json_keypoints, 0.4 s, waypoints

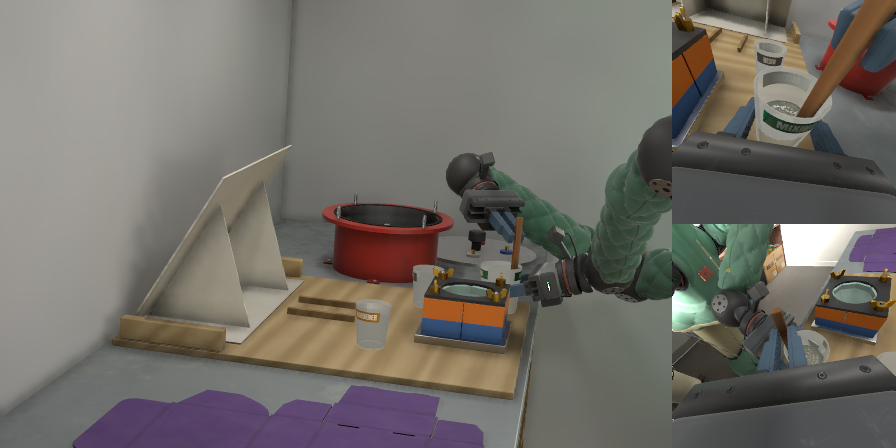R 570 -464 151, -17 91 -37, 98 19 1, 11. L 598 -449 52, 82 -47 -32, -50 -87 0, 68. Base. Camera 1303 1444 576, -20 -96 -21, -98 19 7
{"right": {"points": [589.9, -573.9, 196.2, 554.4, -467.3, 151.1, 584.8, -461.5, 151.5]}, "left": {"points": [500.1, -391.7, 90.4, 576.4, -486.4, 51.4, 620.4, -410.6, 51.7]}, "base": [0.0, 0.0, 0.000]}

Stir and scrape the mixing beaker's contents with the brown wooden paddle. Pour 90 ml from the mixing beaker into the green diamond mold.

{"right": {"points": [645.1, -576.7, 194.5, 614.1, -469.1, 150.2, 633.9, -465.2, 150.4]}, "left": {"points": [502.7, -392.1, 89.2, 580.0, -485.2, 50.3, 622.1, -412.6, 50.7]}, "base": [-0.1, -0.1, -0.003]}
